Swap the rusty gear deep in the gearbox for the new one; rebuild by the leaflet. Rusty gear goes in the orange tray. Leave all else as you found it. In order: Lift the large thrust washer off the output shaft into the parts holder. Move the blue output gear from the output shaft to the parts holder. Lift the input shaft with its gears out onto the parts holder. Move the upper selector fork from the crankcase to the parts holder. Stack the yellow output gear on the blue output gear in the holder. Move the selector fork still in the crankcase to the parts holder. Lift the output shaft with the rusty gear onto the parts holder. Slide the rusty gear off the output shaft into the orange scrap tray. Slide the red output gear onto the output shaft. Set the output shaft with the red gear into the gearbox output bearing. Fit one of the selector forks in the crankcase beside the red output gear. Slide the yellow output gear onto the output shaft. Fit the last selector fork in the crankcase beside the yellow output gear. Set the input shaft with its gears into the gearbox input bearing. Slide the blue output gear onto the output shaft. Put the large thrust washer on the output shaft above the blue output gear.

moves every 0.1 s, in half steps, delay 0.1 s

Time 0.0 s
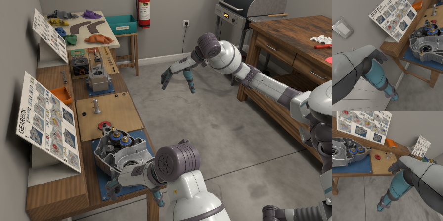C538 R520662504500600501403500523119t521486652i530630654m506630655e620672555 L484666358500600501597501476119t522514652i530370654m506370654e554673265

hold
R500498500 L500498500
R500490500e504488501 L500490500e499500506
R502480500e506474501 L500480500e498498510
R502470500e508464501 L502472500e498488510
R502466500e508460501 L502466498e499480508
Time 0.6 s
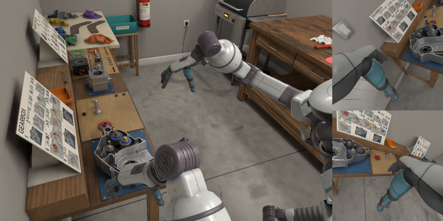C538 R520659504500600501403500523119t521486652i530630654m506630655e620669556 L484664358499600501597501476119t522514652i530370654m506370654e553673266

R500458500e506456499 L500458500e498474512
R500450498e504450499 L500450500e498468512
R500446498e502448498 L500446500e498466512
R500450500500500502500e504450499 L500450500500500502500e498466510
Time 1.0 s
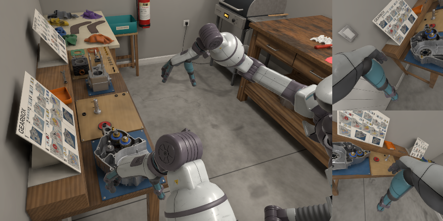C538 R520649503500600501403500523119t521486652i530630654m506630655e621657555 L484653358499600501597501476119t522514652i530370654m506370654e553665269

R500458500e506458499 L500460500e501468506
R500462502e504460499 L500462500e501468506
R500462500e504460499 L500462500e501468506
R500460500e502456498 L500460500e501466506
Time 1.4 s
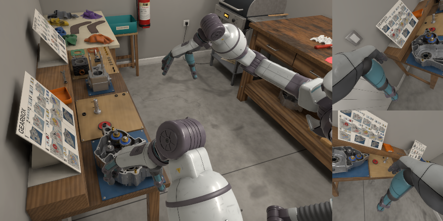C538 R520640504500600501403499523119t521486652i530630654m506630655e622648555 L484644358499600501597502476119t522514652i530370654m506370654e553658270

R500460500e502456498 L500460500e501464506
R500460500e502458498 L500458500e501464504
R500464500e504460499 L500464500e503466505
R500460500e504456499 L500460500e503464505
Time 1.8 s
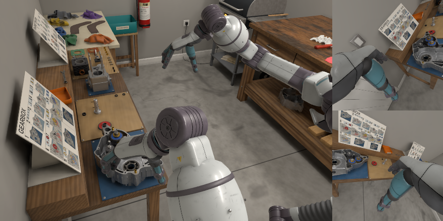C538 R520632504500600501403499523119t521486652i530630654m506630655e623641555 L484637358499600501597501476119t522514652i530370654m506370654e553653271

R500456500e504454499 L500458502e503462505
R500452500e505452497 L502452500e501460506
R500454500e507452497 L502456500e503460505
R502452500e507448497 L500454500e506456503
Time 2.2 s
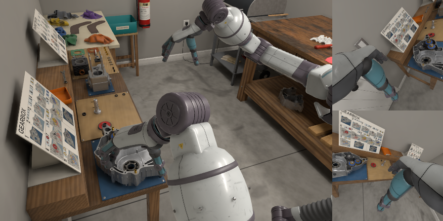C538 R520623504500600501403499523119t521486652i530630654m506630655e624632554 L484628358499600501597502476119t522514652i530370654m506370654e553645272

R502454500e509448497 L500452500e506454503
R500450500502500502500e509446497 L500450500e506454503
R500454500e509448497 L502454500e508456503
R502454500e511446498 L502454500500500502500e510456502
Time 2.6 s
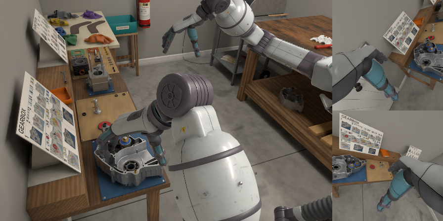C538 R520612504499600501403498523119t521486652i530630654m506630655e625618553 L484616358499600501597502476119t522514652i530370654m506370654e554633274

R502454500e511446496 L500454500e510456502
R502454500e511446496 L500454500e509454504
R500454498e511446494 L500456500e512454502
R500456498e513446494 L502454500e514454502
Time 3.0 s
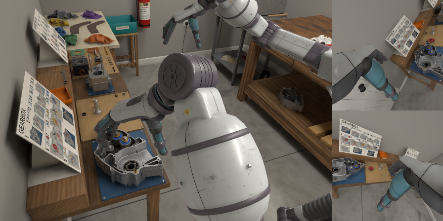C538 R520602504499600501403498523119t521486652i530630654m506630655e628606552 L485606358498600500597502476119t522514652i530370654m506370654e556623274

R500456500e516446493 L502456500e516454503
R502456500e518444493 L500456500e517454505
R502458500e518444491 L500458500e519454506
R500462500e518444489 L502462500e521456506
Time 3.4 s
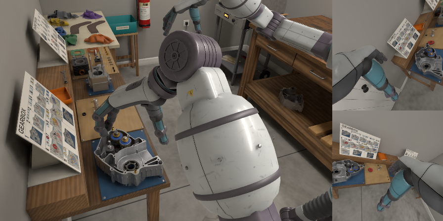C538 R520594503499600501403498523119t521486652i530630654m506630655e630598551 L485598358498600501597502476119t522514652i530370654m506370654e559615275

R498468500e521448487 L500468500e523460506
R498476500e521452485 L498478500e525464507
R498488500500500498500e519464487 L496488499500500498500e523474508
R496500501498500498500e510478490 L498500502e512490510
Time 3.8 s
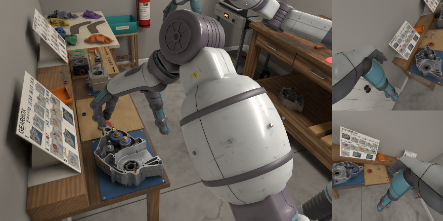C538 R520586503499600501403498523119t521486652i530630654m506630655e634586548 L485591358498600501597502476119t522514652i530370654m506370654e563607277

R494510501 L496510501500500498500e504506509
R496508501 L496510501
L498494502500500500500
R502488500
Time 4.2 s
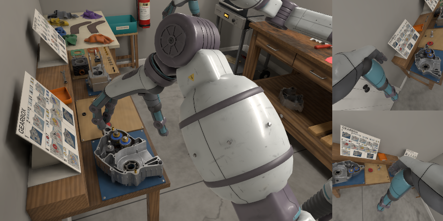C538 R519589504501600501403501523119t521486652i530630654m506630655e636584547 L484593358500600501597500476119t522514652i530370654m506370654e565607278

L504492499
R504494499500500500500
B500499501
R498498500 B502497502
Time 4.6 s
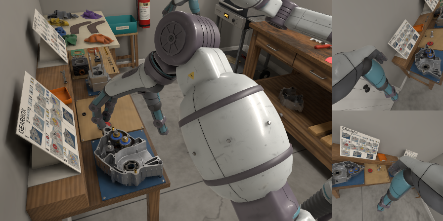C538 R520588504500600501403500523119t521486652i530630654m506630655e635584547 L484592358500600501597500476119t522514652i530370654m506370654e565606278

B503494504
B504491505
B505489507
B507486508
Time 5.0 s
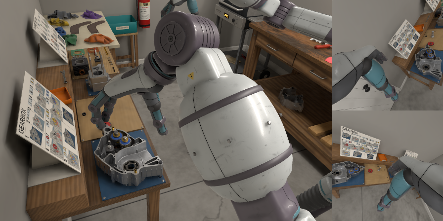C538 R518588504500600501402500522119t521486652i530630654m506630655e633584549 L484592358500600501597500477119t522514652i530370654m506370654e566606280

B508484510
B509482511
B510479513
B511477514
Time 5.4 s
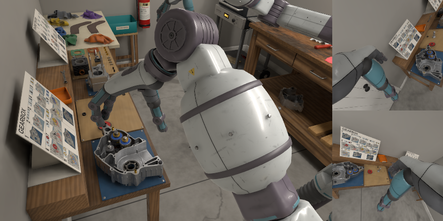C538 R513588507500600501402500519119t521486652i530630654m506630655e627584555 L483592360500600501598500480119t522514652i530370654m506370654e567606284

B513475516
B514473517
B515471518
B515469519
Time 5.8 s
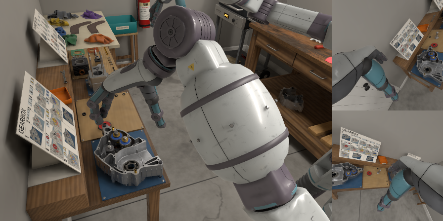C538 R506587511500600501401500515119t521486652i530630654m506630655e617584563 L482592363500600501599501484119t522514652i530370654m506370654e569606290

B516468520
B517466521
B518465522
B518463523
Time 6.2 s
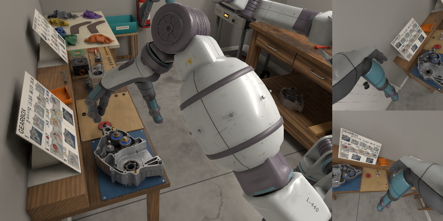C538 R494587515500600501400500508119t521486652i530630654m506630655e600584577 L480592366500600501600501491119t522514652i530370654m506370654e572606301

B519462524
B520461525
B520461525
B520460525
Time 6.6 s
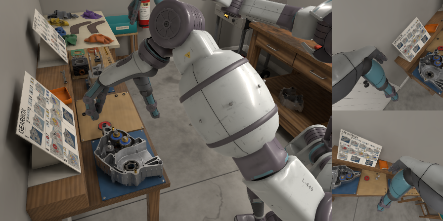C538 R483587519500600501400500502119t521486652i530630654m506630655e587584586 L478592369500600501600501497119t522514652i530370654m506370654e574606308

B521459525
L500498500 B521459526
B521459526
B521459526
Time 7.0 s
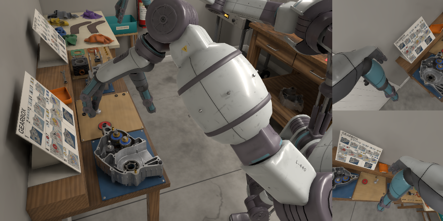C538 R467587523500600501400500494119t521486652i530630654m506630655e563584599 L475592373499600501600501506119t522514652i530370654m506370654e576606322

B521459525
B520459525
B520460525
B520461525
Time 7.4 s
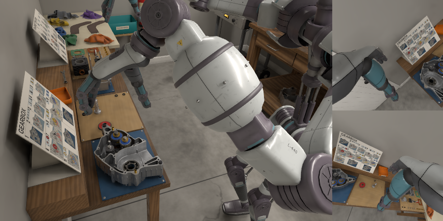C538 R455587525500600501401500487119t521486652i530630654m506630655e548584607 L473592377499600501599500512119t522514652i530370654m506370654e577606331

B520461524
B519462524
B519463523
B518465522
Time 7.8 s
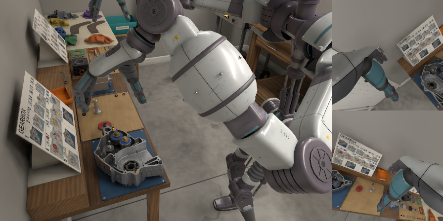C538 R441587527500600501402500480119t521486652i530630654m506630655e528584615 L470592380499600500598500519119t522514652i530370654m506370654e577606341

B517466521
B516468521
B515469520
B515471518
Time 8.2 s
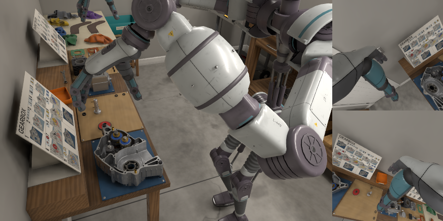C538 R427587527500600501404500473119t521486652i530630654m506630655e506584621 L467592382499600500597500526119t522514652i530370654m506370654e576606352

B514473517
B513475516
B511477514
B510479513
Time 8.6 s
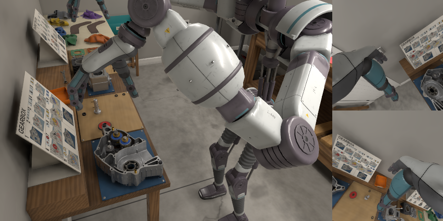C538 R418588527500600501405500469119t521486652i530630654m506630655e493584625 L464592384499600500595500531119t522514652i530370654m506370654e575606359

B509481511
B508484510
B507486508
B505489507
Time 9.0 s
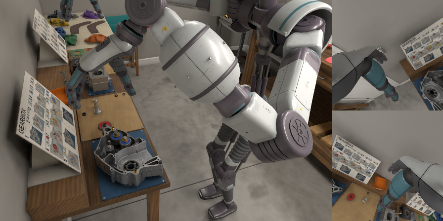C538 R413587527500600501406500466119t521486652i530630654m506630655e486584626 L463592386499600500594501533119t522514652i530370654m506370654e574606363

B504491506
B503494504
B502496502
hold
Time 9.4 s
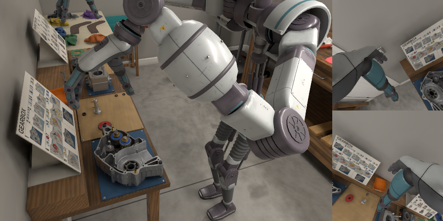C538 R409587526500600501407500464119t521486652i530630654m506630655e480584627 L462592386499600500594500535119t522514652i530370654m506370654e574606366

hold
hold
hold
Ri499500500m500495500
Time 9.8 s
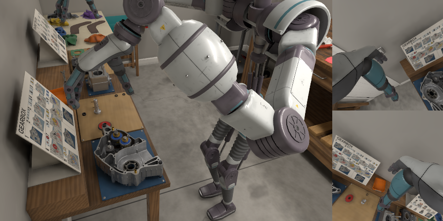C538 R409587526500600501407500464119t521486652i530630654m506630655e480584627 L462592386499600500594500535119t522514652i530370654m506370654e574606366

Ri496500500m500471496
Ri494500499m501438475
Ri493500499m502439452
Rm502463450
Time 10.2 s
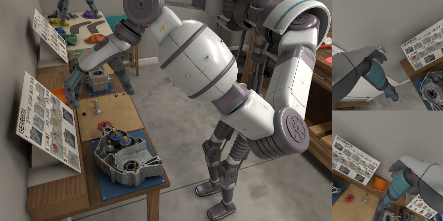C538 R409587526500600501407500464104t521486652i526629653m506593647e480584627 L462592386499600500594500535119t522514652i530370654m506370654e574606366

Rm502486471
Rm501496490
Rm500498493
hold
